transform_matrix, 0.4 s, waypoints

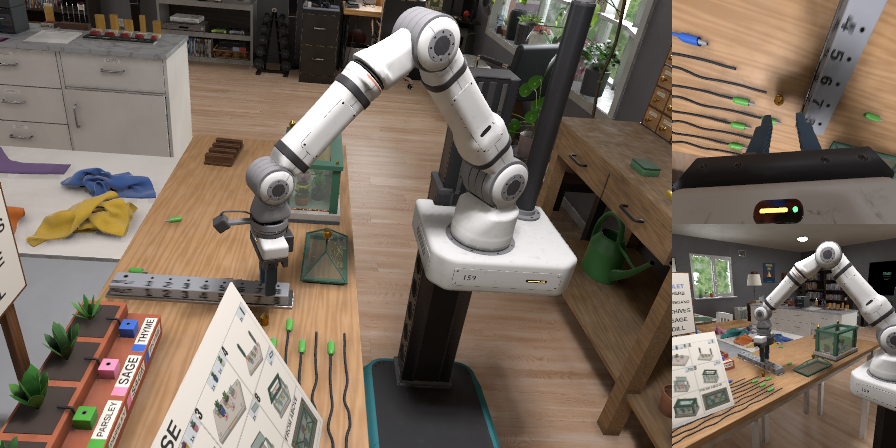R 310 -490 95, 0 0 -100, -94 -33 1, 32. Base. Camera 1162 -420 733, -86 5 -50, 2 100 8
matrix: 0.330 -0.944 -0.004 0.310 -0.944 -0.330 -0.004 -0.490 0.003 0.005 -1.000 0.095; gripper: 0.032
base: 0.000 0.000 0.000

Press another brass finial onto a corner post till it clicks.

matrix: 0.338 -0.941 0.003 0.323 -0.941 -0.338 -0.010 -0.491 0.010 0.001 -1.000 0.066
